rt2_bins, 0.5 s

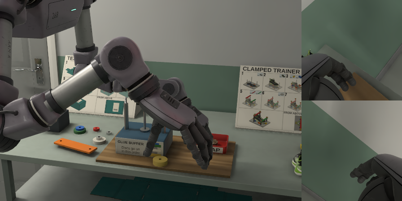R 487 -386 390, 0 0 -100, 100 0 0, 96, tips 15 -12 123, 26 105 124, 5 106 125, -16 106 122, -40 102 103. L 435 278 105, 0 1 -100, -94 33 0, 60, tips 15 -9 124, 24 -84 125, 5 -85 126, -11 -40 66, -27 -38 59. Base. Camera 621 -1122 763, -23 92 -33, 97 24 0

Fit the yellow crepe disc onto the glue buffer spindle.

0 128 128 128 128 128 128 0 128 128 128 128 128 128 128 128 128 128 128 128 128 128 128 127 122 111 128 126 100 95 128 128 128 128 128 128 128 128 128 128 128 128 128 128 128 128 128 128
